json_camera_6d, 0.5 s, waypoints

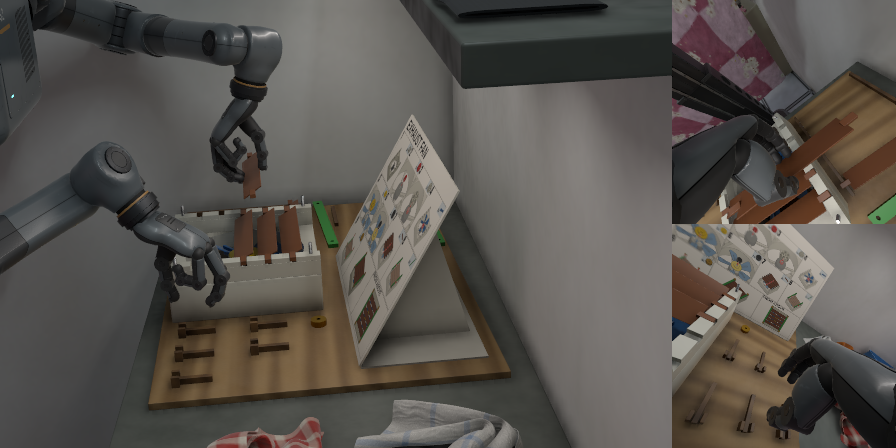R -212 103 1495, 6 94 34, 98 1 -21, 45, tips 17 16 123, 26 77 125, 6 77 124, -13 41 66. L -155 -100 1810, 39 85 34, 92 -39 -8, 28, tips 17 -24 123, 25 -68 124, 6 -70 125, -14 -43 56. Base. Camera 741, -5 -93 -36
{"right": {"position": [-0.212, 0.103, 1.495], "rotation": [0.203, -0.350, 0.915, 0.977, 0.011, -0.213], "gripper": 0.045, "thumb": [0.017, 0.016, 0.123], "index": [0.026, 0.077, 0.125], "middle": [0.006, 0.077, 0.124], "ring": [-0.013, 0.041, 0.066]}, "left": {"position": [-0.155, -0.100, 1.810], "rotation": [-0.069, -0.345, 0.936, 0.916, -0.393, -0.077], "gripper": 0.028, "thumb": [0.017, -0.024, 0.123], "index": [0.025, -0.068, 0.124], "middle": [0.006, -0.070, 0.125], "ring": [-0.014, -0.043, 0.056]}, "base": [0.000, 0.000, 0.000]}

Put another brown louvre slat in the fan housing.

{"right": {"position": [-0.212, 0.103, 1.495], "rotation": [0.203, -0.351, 0.914, 0.977, 0.011, -0.213], "gripper": 0.045, "thumb": [0.017, 0.016, 0.123], "index": [0.027, 0.078, 0.124], "middle": [0.006, 0.077, 0.124], "ring": [-0.013, 0.041, 0.066]}, "left": {"position": [-0.198, -0.023, 1.729], "rotation": [-0.059, -0.332, 0.942, 0.939, -0.338, -0.060], "gripper": 0.013, "thumb": [0.018, -0.031, 0.122], "index": [0.026, -0.067, 0.124], "middle": [0.006, -0.063, 0.123], "ring": [-0.013, -0.043, 0.056]}, "base": [0.000, 0.000, 0.000]}
